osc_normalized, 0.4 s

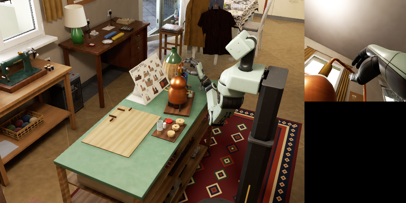R 534 -544 343, 99 2 11, -10 -13 99, 28, tips 19 33 149, 31 80 150, 8 80 150, -13 48 79. Base. Camera -153 1449 1314, 37 -77 -52, -90 -44 1

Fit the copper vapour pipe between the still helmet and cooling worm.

[-0.465, -0.014, -0.072, 0.000, 0.000, 0.000, 0.51, 0.000, 0.000, 0.000, 0.000, 0.000, 0.000, 0.000, 0.000, 0.000, 0.000, 0.000, 0.000, 0.000, 0.000, 0.000]
